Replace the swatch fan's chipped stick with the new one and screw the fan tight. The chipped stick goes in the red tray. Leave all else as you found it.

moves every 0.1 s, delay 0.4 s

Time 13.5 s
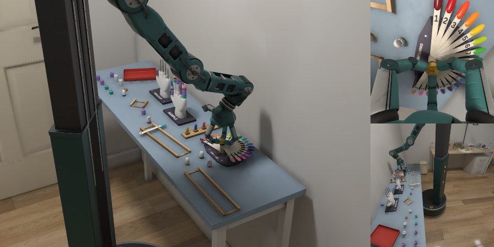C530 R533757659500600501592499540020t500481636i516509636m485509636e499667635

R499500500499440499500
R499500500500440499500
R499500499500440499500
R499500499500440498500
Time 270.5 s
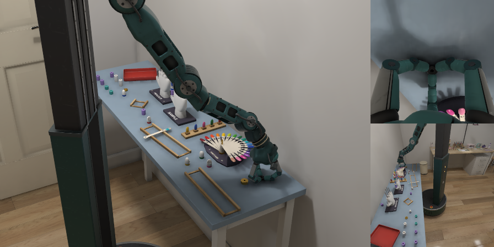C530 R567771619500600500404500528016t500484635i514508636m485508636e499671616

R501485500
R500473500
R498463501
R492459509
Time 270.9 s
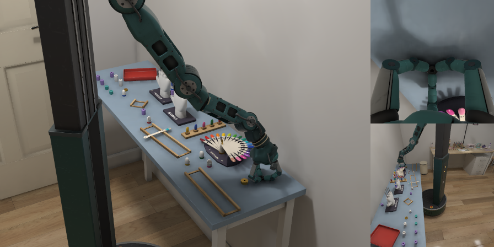C530 R567771619500600500404500528016t500484635i514508636m485508636e499671616

R484462519
R473476534500499500500
R464491545
R459499550500499501500
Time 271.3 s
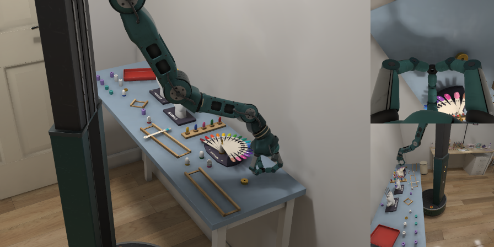C530 R567760619500600500404500528016t500484635i514508636m485508636e490676615

R459501551500499501500
R460501550500499500500
R462501547500499500500
R472505535500499501500
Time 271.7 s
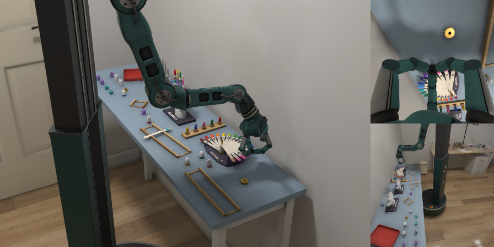C530 R556749632501600500404501527016t500484635i514508636m485508636e476680616

R482510522501499501500
R492510511
R497508503
R500506500
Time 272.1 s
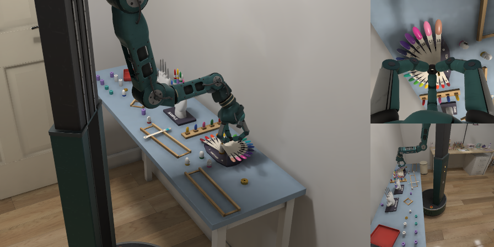C530 R538749653501600500403501525016t500484635i514508636m485508636e468682618

R500507500
R501508500
R501508500
R500508500
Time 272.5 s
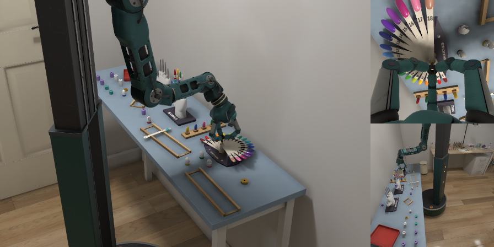C530 R533753659500600500403500524016t500484635i514508636m485508636e467682620

R500508500t500502499i494496496m506496497
R500506500
R500504500i496497497m504497497
Rt500501500i498499499m502499499
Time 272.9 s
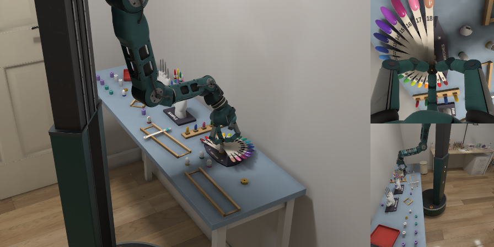C530 R533756659500600500403500524016t500484635i514508636m485508636e468682620

Rt500499500i501500500m499500500
Ri501501500m499501500
Rt500498500i502501500m498501500
Rt500497499i502501499m498501499
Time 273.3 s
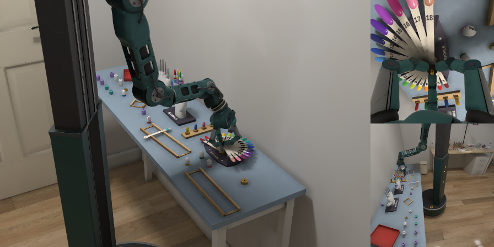C530 R533759659500600500403500524017t500483635i514508636m485508636e469681621

Rt500496500i504502500m496502500
Ri504502500
Rt500497501
hold
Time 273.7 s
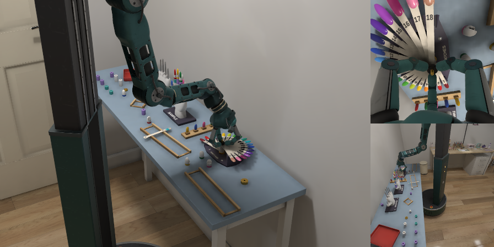C530 R533759659500600500403500524020t500482636i515509636m484509636e469681621

hold
hold
R500497500
R500492500
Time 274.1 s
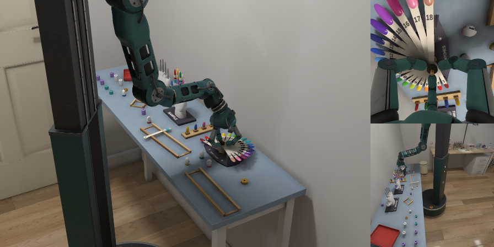C530 R533759659500600500403500524029t500478636i519511636m480511636e469682621

R500486500
R500483500
R500484500
R501488497500501500500t500498500i502501500m498501500
R507492481500506500500t500497500i503502500
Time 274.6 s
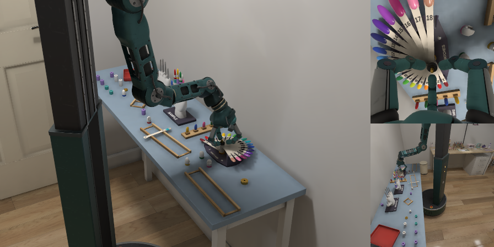C530 R533757659500600500403500524029t500477636i520511636m480512636e468682620

R513494463500513501500m498501500
R518497449500518501500
R521499441499520500500
R521500437499521499500
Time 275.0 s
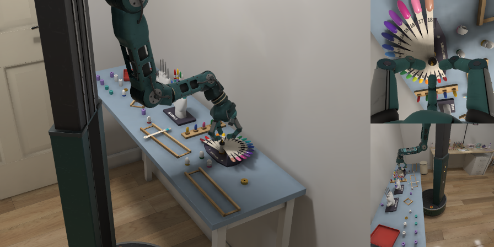C530 R533750657500600501403500526031t500476636i520512636m479512636e467682619

R521502438499522499500
R519513446499519500500
R516524457499515500500
R509531475499509500500
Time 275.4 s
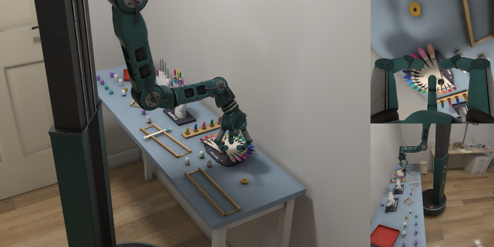C530 R542749635500600501414499551035t500474636i523513636m478513636e467682616

R503531492
R500519500
R500506501
R500500501500500499500
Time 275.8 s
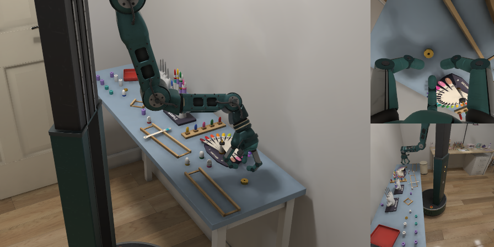C530 R549756613499600501430499571035t500474636i523513636m478513636e474681614

hold
R500501500
R502506499
R504511498
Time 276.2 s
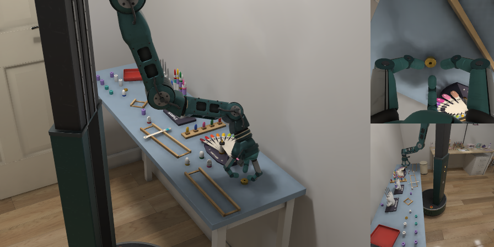C530 R550763613500600500430500572035t500474636i523513636m478513636e478680614

R502511499
R501509500
R500509500
R500509500
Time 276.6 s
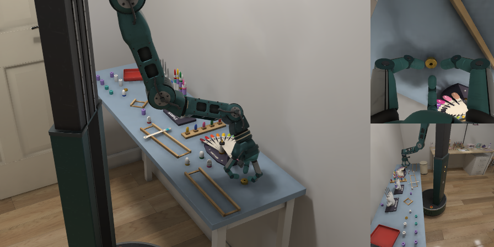C530 R550765613500600500431500572035t500474636i523513636m478513636e478680614

R500506500
R500504500
hold
hold
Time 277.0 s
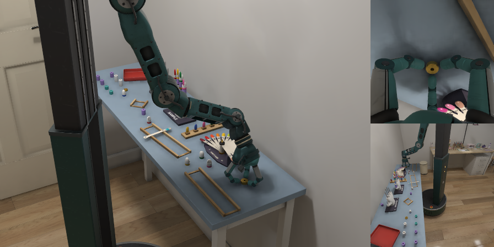C530 R551769612500600500431500572035t500474636i523513636m478513636e481679615

Rt500504500i498499500m502499500
Rt500506500i496498500m504498500
hold
Rt500504500i496498500m504498500
Rt500503500i496498500m504498500
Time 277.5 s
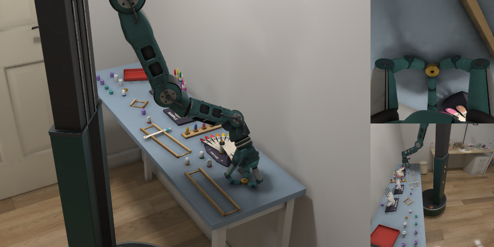C530 R551771612500600500431500572035t500474636i523513636m478513636e483679615

Ri496498500m504498500
Rt500498500i496498500m500500501
Rt500499499i499499499m501499499
R500501500t500502498i496498497m504497497
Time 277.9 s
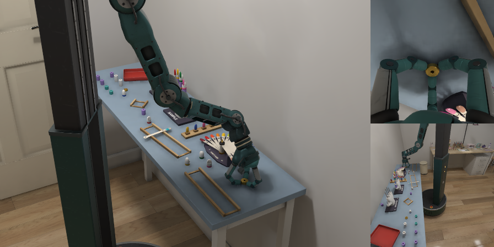C530 R551771612500600500431500572026t500480636i519511636m482511636e483679615

Rt500506497i493496495m508495495
Rt500504498i495497496m506496496
Ri495497497
Rm505497497
hold
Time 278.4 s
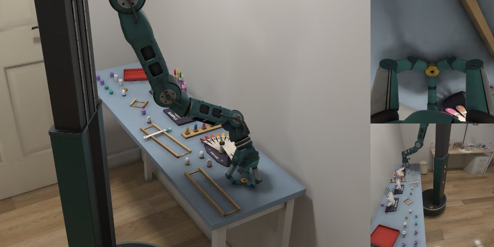C530 R551771612500600500431500572022t500480636i516509636m483510636e483679615

hold
R500493500
R500485500
R500473500
R499463501500499500500
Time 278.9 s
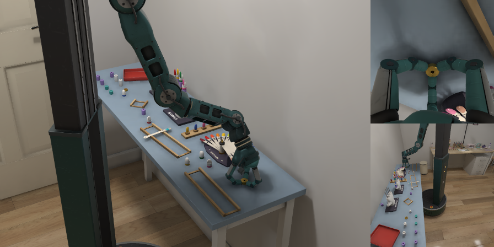C530 R551771612500600500431500572021t500481635i516509635m484509636e483679615

R496459510500493500500
R492462522500485500500t500504498i494497496m507497496
R486476538500474501500i493496496m508496496
R482491552500464501500t500505498
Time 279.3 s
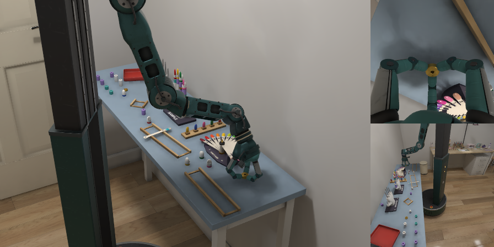C530 R551762613500600500431500572021t500481635i516509635m484509636e479680614

R479498559500459500500
R479500560500459500500i492496495m508496495
R480501558501461500500m508496495
R482502553501464500500m508496495
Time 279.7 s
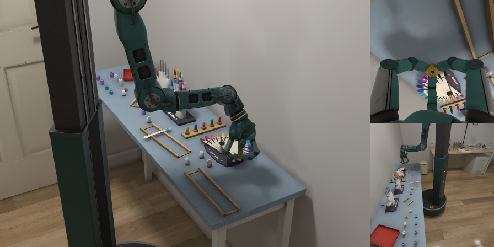C530 R546749625500600500413500549020t500482635i516509635m484509636e469682614

R487505539501473500500
R492509524501483500500
R496510511
R499508503501498501500
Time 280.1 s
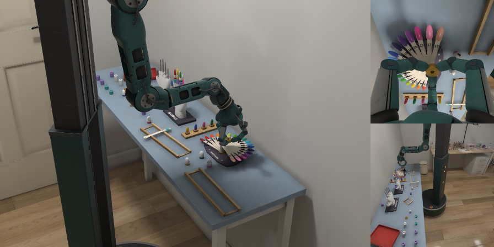C530 R536749650500600499400500491020t500482635i516509636m484509636e463683614

R500507500
R500507500
R500507500
R500507500
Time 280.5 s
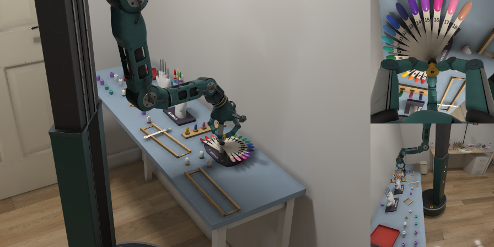C530 R533752659500600499405500470020t500482635i516509636m484509636e463683615

R500505500
R500503500
Ri492497495m509496495
Ri492497495m509497495
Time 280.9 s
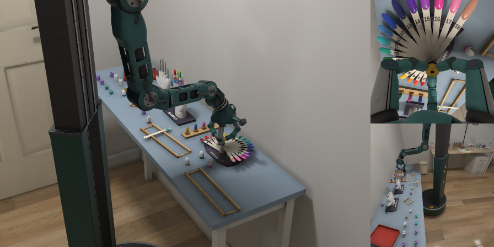C530 R533755659500600500405500470020t500482635i516509636m484509636e464683616

Ri492497495m509497495
Ri492497495m509497495
R500501500500503500500t500505497i491496495m510496494
R500501499500518500500t500507495i489495492m512495492
R500501499500534500500i488494492m513495492
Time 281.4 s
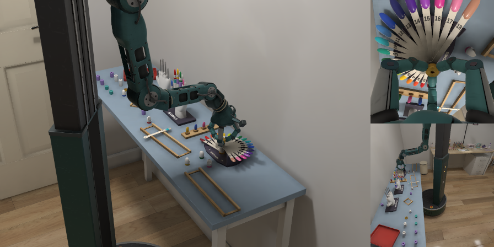C530 R533756659500600500405500470020t500482635i516509635m484509636e464682616

R499501499500545500500i489495493m513494492
R499500500500553500500i489495493m513494492
R499500500500558500500i489495493m513495492
R499500500500559500500i489495493m513495492
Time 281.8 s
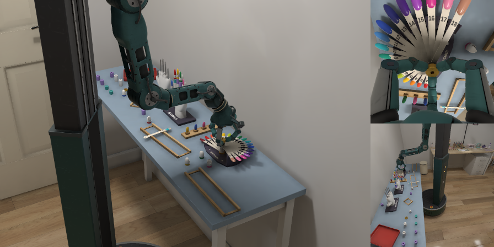C530 R533757659500600500401500487020t500482635i515509635m484509635e465682616

R499500500500559500500i489495493m513495492
R500500500500559501500i489495493m513495492
R500500500500559501500i489495493m513495492
R500500500500559500500t500507496i489495493m513495492
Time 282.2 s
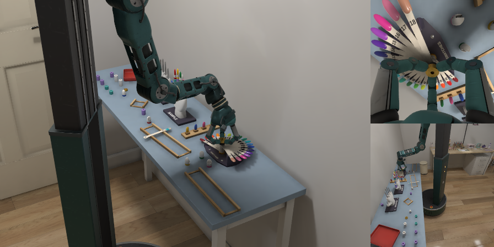C530 R533757659500600501422500562019t500482635i515509635m484509635e472681624

R500500501500559500500i489495493m513495492
R500500501500559501500i489495493m513495492
R500500501500559501500i489495493m513495492
R500500501500559500500i489495493m513495492
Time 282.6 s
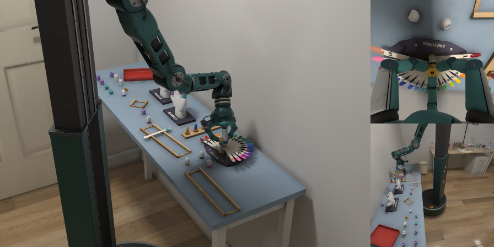C530 R533757659500600501487499599019t500482635i515509635m484509635e485674635

R500500501500559500500i489495493m513495492
R500500501500559500500i489495493m513495492
R500500501501559500500i489495493m513495492
R501500500501558500500i489495493m513495492
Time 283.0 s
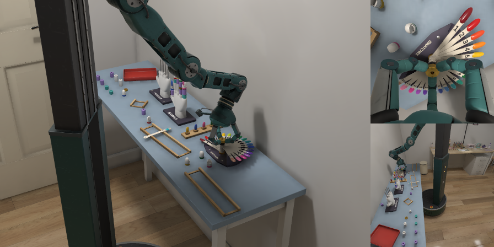C530 R533757659500600500577500564019t500482635i515509635m484509635e497667638

R501500500501559500500i489495493m513495492
R501500500500559500500i489495493m513495492
R501500500500559500500i489496493m513495492
R501500500501559500500i488496493m513495492
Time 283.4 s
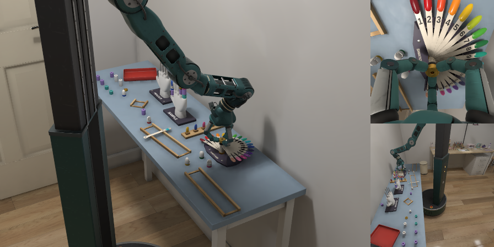C530 R533757659501600500598499481019t500482635i515509635m484509635e497670631

R501500500501559500500i488496493m513495492
R500500500500559500500i488496493m513495492
R500500500500556500500t500504498i493497496m508497496
R500500499500550500500t500501499i499499499m502499499
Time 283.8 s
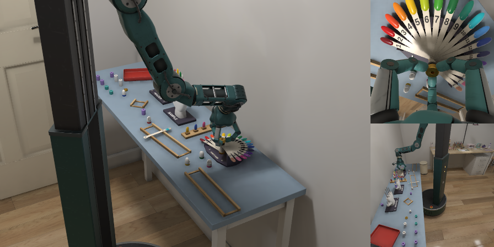C530 R533757659500600500548500412019t500482635i515509635m484509635e485677622

R500501499500545499500t500499500i501500500m499500500
R500501500500533499500t500498500i501501500
R500501500500516500500t500498500i502501500m499501500
R500501500500494500500t500498500i502501500
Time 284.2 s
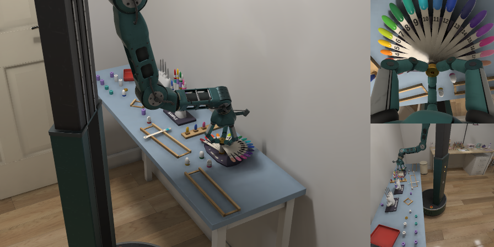C530 R533757659499600500474500403019t500482635i515509635m484509635e471682616

R499500500500473500500
R499500500500460500500m499501500
R499500500500451500500
R500500500500445500500
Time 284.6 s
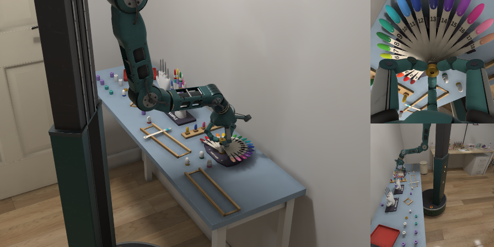C530 R533757659500600500434500425024t500480635i517510636m482510636e465682615

R501500500500442500500
R501500500500441501500
R501499501500441501500
R501499501500440500500t500499500i501500500
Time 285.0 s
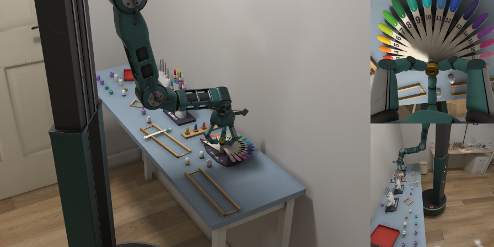C530 R532757659500600500490500400026t500479635i518511636m481511636e470682616

R500500500499440500500t500499501
R500499500499441500500
R500499500500442501500t500499501
R500499500500441501500i501500501
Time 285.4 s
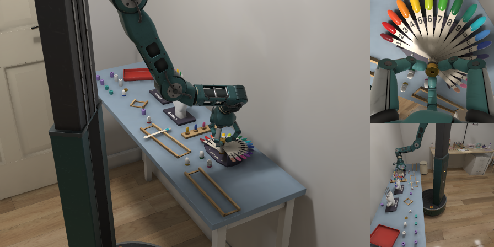C530 R533757659501600500571500429027t500479635i518511636m481511636e486677622

R500499501499441500500
R500500501499441500500
R500500501500441500500
R499499501500441500500
